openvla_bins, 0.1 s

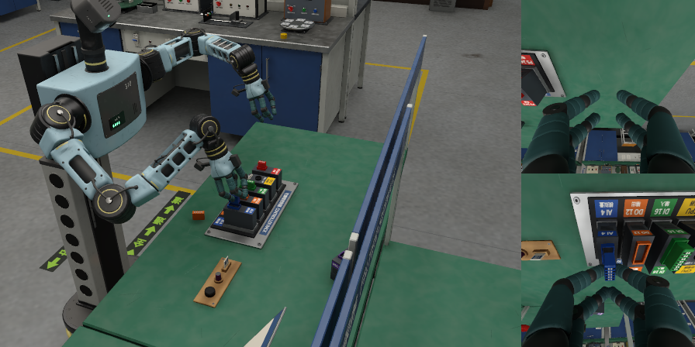R -63 60 1411, 38 83 40, 36 -53 77, 7, tips 18 -9 129, 19 14 130, -19 5 130, -19 -4 130. L 24 -207 1765, 39 84 38, 31 -51 80, 21, tips 19 19 131, 19 -19 131, -19 -19 131, -19 19 131. Base. Camera 939, -1 -84 -54

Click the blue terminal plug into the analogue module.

128 128 128 128 128 128 0 128 128 128 128 128 128 128 128 128 128 128 128 128 128 128 128 128 128 48 128 128 128 128 128 128 128 128 128 128 128 128 128 128 128
